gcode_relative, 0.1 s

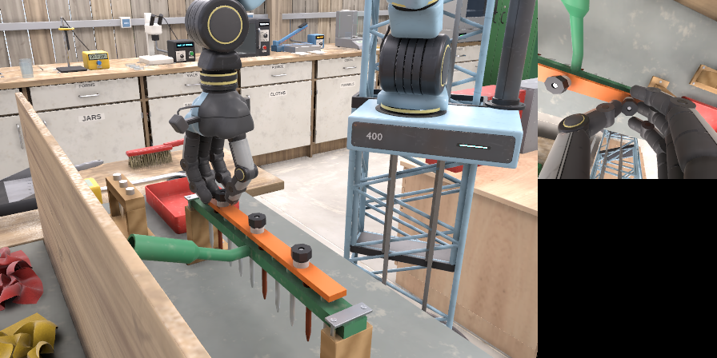R 530 -244 176, 0 0 -100, -31 -95 0, 21, tips 0 -20 175, 30 13 175, 0 24 178, -30 13 175. Camera 1210 143 495, -85 -38 -36, -40 92 -1

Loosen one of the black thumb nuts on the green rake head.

G91 G1 X0.3 Y0.5 Z0.0 A-0.1 B0.0 C10.5 S6.3
